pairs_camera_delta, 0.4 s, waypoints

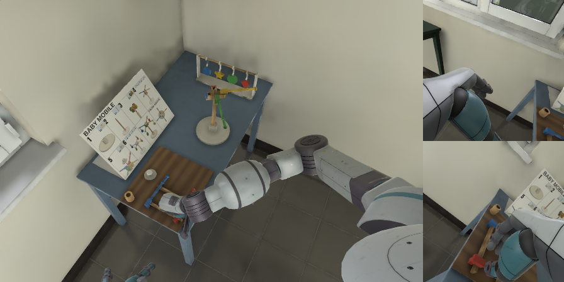R -142 279 1199, 7 44 90, -88 -39 26, 23, tips 22 36 153, 34 79 155, 9 80 154. L -261 413 954, 4 -18 98, 98 -20 -8, 119, tips 21 14 152, 30 -130 154, 6 -130 154. Base. Camera 1251, 2 -55 -84

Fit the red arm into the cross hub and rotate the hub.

R: position x=-5 y=+29 z=+27 rotation rx=-0.6 ry=-0.7 rz=+0.2 grip=-1 thumb thumb_x=+0 thumb_y=+0 thumb_z=+0 index index_x=+0 index_y=-1 index_z=+0 middle middle_x=+0 middle_y=-1 middle_z=+0 | L: position x=+0 y=+0 z=+0 thumb thumb_x=+0 thumb_y=+0 thumb_z=+0 | base forward=+0 left=+0 turn_left=+0.0
